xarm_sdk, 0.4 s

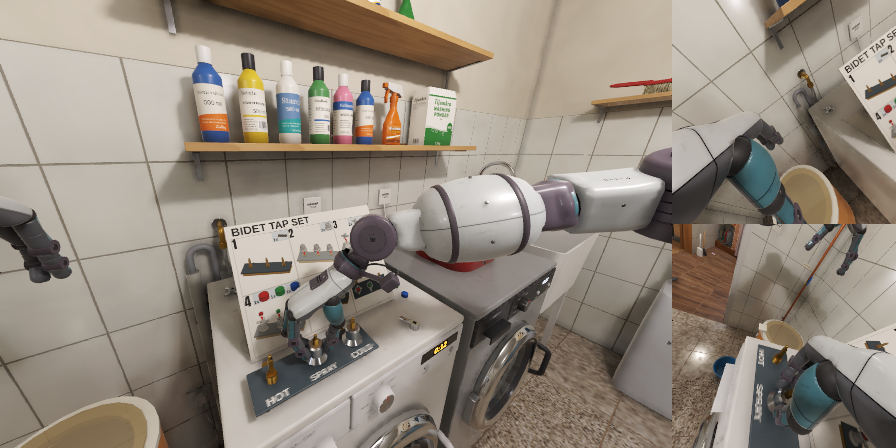R 592 -148 61, -1 0 -100, 30 95 0, 22, tips 19 33 153, 31 76 154, 5 76 154. L 643 222 262, 0 0 -100, -100 0 0, 119, tips 22 14 152, 30 -130 154, 6 -130 154. Base. Head -25 18. Camera 260 -40 434, 86 -40 -32, -42 -91 0
right.set_servo_cartesian([592.5, -148.4, 61.2, -179.9, -0.7, 162.6])
right.set_gripper_position(158)
right.move_thumb(19.2, 33.2, 152.8)
right.move_index(30.8, 75.7, 154.2)
right.move_middle(5.3, 75.8, 153.6)
left.set_servo_cartesian([642.7, 222.3, 262.2, 179.9, -0.1, -90.0])
left.set_gripper_position(850)
left.move_thumb(21.5, 13.6, 151.9)
left.move_index(29.9, -129.6, 153.6)
left.move_middle(5.8, -130.1, 154.5)
base.move(0.0, 0.0, 0.0)
head.move(-25.0, 18.4)

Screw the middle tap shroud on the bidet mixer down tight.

right.set_servo_cartesian([591.2, -146.5, 59.4, -179.4, -0.6, 135.7])
right.set_gripper_position(53)
right.move_thumb(26.2, 56.2, 145.8)
right.move_index(29.8, 62.3, 149.5)
right.move_middle(5.9, 68.8, 151.1)
left.set_servo_cartesian([642.4, 222.8, 262.1, 180.0, 0.0, -90.0])
base.move(0.0, 0.1, 0.0)
